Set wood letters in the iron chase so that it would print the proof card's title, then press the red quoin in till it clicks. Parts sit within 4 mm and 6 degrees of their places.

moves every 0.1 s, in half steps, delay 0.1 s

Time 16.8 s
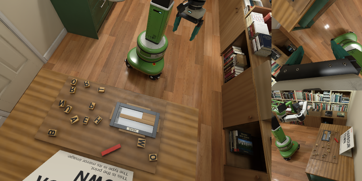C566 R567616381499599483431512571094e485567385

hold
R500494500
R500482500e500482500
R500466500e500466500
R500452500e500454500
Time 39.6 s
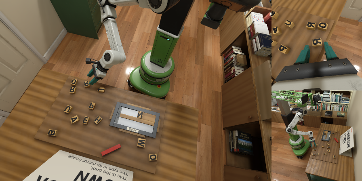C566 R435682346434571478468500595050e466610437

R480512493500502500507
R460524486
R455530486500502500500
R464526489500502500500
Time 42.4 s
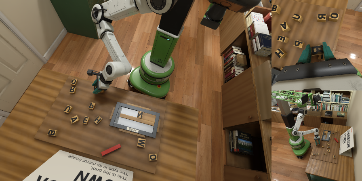C566 R448678327441580491482497598041e459622413

R585496442503514494500e532568403
R583498443504512495500e514536395
R576498447502512496500e460466373
R569498451503512498500e432416357
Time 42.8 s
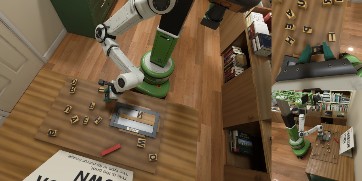C566 R468678314445584501493494600041e460631385

R568498454502512499500e448412350
R579498448503512501500e483428346
R585498442503512501500e513444345
R588500440504514502500e535454351
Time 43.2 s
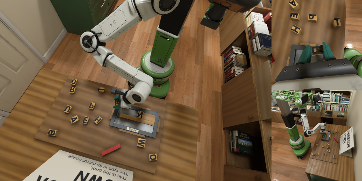C566 R483678303445583507502492600041e455616353

R586502441505514504500e552464362
R586502441505512504500e565462368
R586502441504512507500e576454371
R586502441503512510500e590448375
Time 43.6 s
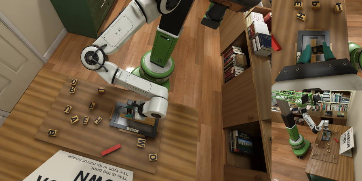C566 R501678291443581515511489599041e468607324

R587504443504512511500e605448385
R587506443504512511500e619448395
R582510446506510510500e627454411
R568514454506508510500e620460431
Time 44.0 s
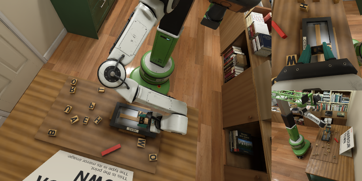C566 R519680279438575524521487597041e492597302

R549514465502506508500e596474454
R526508481500504504500e553488479
hold
hold
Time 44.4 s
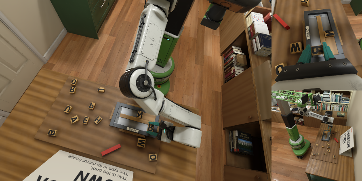C566 R528682273435571528526486596041e506594296

hold
R501512502
R501522502500498500500
R501522502
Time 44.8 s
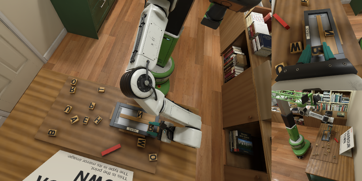C566 R528684273435571528526486596041e506595296

R500514500
R500508496
R498504492497500499500
R501506495489500501500
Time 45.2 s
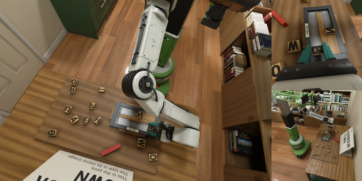C566 R528687273435571527525486596041e507597297

R504508500481500504500
R507512500480500505500
R507512500484500504500
R505508501490500503500
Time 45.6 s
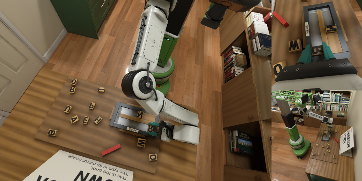C566 R529688273433572521526496597041e507598297

R504504500
R503500501
hold
hold
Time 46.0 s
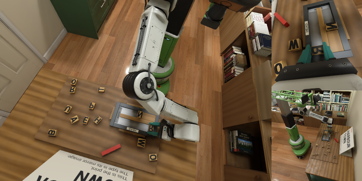C566 R530689273432571518526500597041e508599297

R503500501499500498510
R503500501499500498509
hold
hold
hold
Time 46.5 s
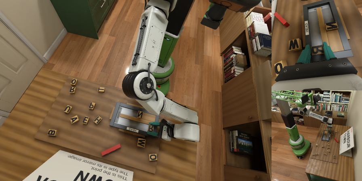C566 R530689273433572517526501597050e507599297

hold
R498488501e500488496
R498468501e493472492
R498458488500492500500e492470493
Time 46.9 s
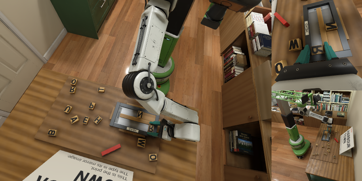C566 R530687273433572517525500597050e507596296

R494464469501478502500e496472493
R490476458501468502500e500472493
R489484453500464500500
R489488456500462500500
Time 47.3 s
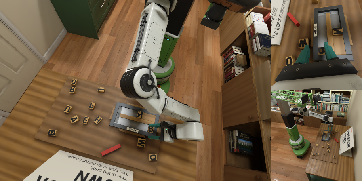C566 R528681265430572504506500600050e506590295

R489494460500462500500
R489496465500462500500
R491496468500462500500
R490496471498462501500
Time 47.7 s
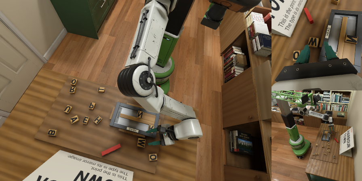C566 R526680257432572485479500598050e504586295

R491496475498462501500e474496508
R489498481500462500500e462510515
R491500484500462500500e454514520
R491500489500462500500e452512521
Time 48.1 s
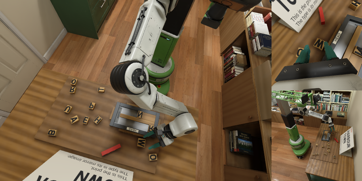C566 R524680253438571467453500588050e496587298

R491498492498462501500e449512524
R491498496498462501500e449510527
R493500500500462500500e448510530
R493502504500462500500e445512534
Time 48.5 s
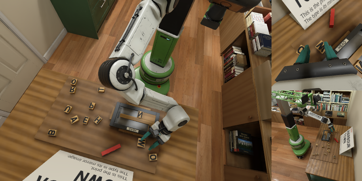C566 R522680252449571451431500572050e486589303

R493500508500462500500e444516539
R494500513498462501500e443512542
R493502516498462501500e444510543
R493504520500462500500e444512548
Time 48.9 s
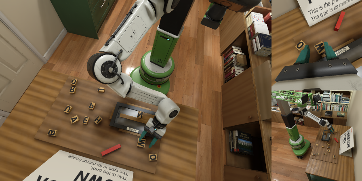C566 R521680254464570439414500550050e475592311

R492504523500462500500e443510553
R494504526499462498500e445510557
R494510526499462498500e449514559
R496508521500472500500e461512548
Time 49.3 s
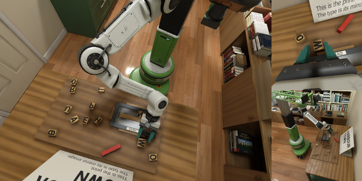C566 R520681259482570431403500525050e463594323

R497504511500486500500
hold
hold
hold
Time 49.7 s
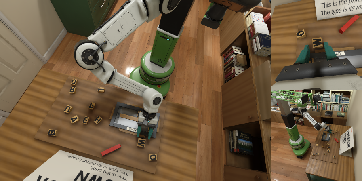C566 R520682261487570430402500519050e461595326

R495512480500500500507e501518506
R490524462e503540514
R490530458500502500500e506552519
R492528466e508550518
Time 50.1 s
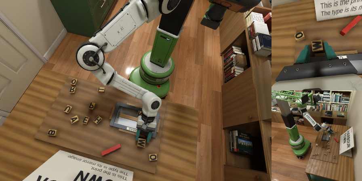C566 R518686254486570430402500519055e462601328

R495526475e507542517
R498522488e506534515
R500512496e503520510
hold
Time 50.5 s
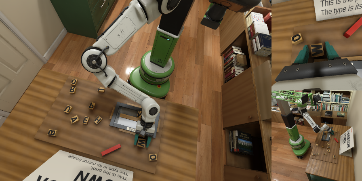C566 R517690251486570430402500520057e463608331

R500500500
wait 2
R500500500500500500460
R500500500500500500460
R500498500500500500460
hold
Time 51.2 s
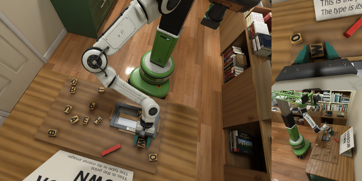C566 R517690251486570430402500520054e463608331

R500498500500500500460
R501500502500500500460
R501500502500500500490
R500500500500500500490
R500488500500500500490e498500504
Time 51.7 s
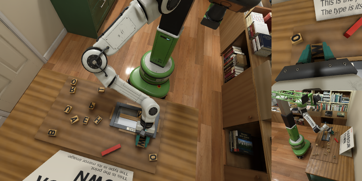C566 R517690251486570430402500520041e463608331

R500466500e488500516
R497452506502506499500e485498518
R494452517507520496500e491494508
R490464527510530494500
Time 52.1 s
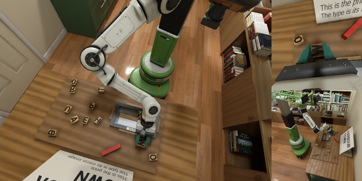C566 R517685251485571431402500521041e461608333

R487476533512536493500
R486486536512538493500
R488490535511538491500
R489492536508538491500
